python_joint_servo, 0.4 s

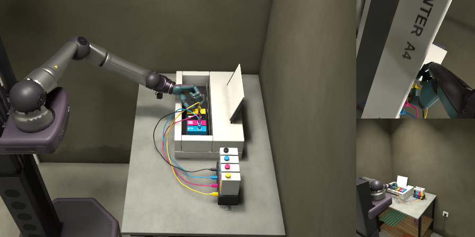R joints -72 97 -56 67 -48 30 63, 663 260 146, 53 -79 -30, 83 55 4, 13, tips 17 27 106, 17 67 108, 6 43 74, -10 40 66, -21 39 59. Torso joints 845. Base. Camera 563 -1030 1448, 1 69 -73, 100 -1 0
arm.servo_j([-1.250, 1.696, -0.975, 1.164, -0.836, 0.521, 1.092])
arm.gripper.move(0.013)
arm.move_thumb(0.017, 0.027, 0.106)
arm.move_index(0.017, 0.067, 0.108)
arm.move_middle(0.006, 0.043, 0.074)
arm.move_ring(-0.010, 0.040, 0.066)
arm.move_little(-0.021, 0.039, 0.059)
torso.move(0.845)
base.move(0.000, 0.000, 0.000)

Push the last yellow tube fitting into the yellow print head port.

arm.servo_j([-1.240, 1.483, -0.865, 1.196, -0.789, 0.489, 0.942])
arm.move_thumb(0.017, 0.028, 0.107)
arm.move_ring(-0.010, 0.040, 0.065)
arm.move_little(-0.021, 0.039, 0.060)
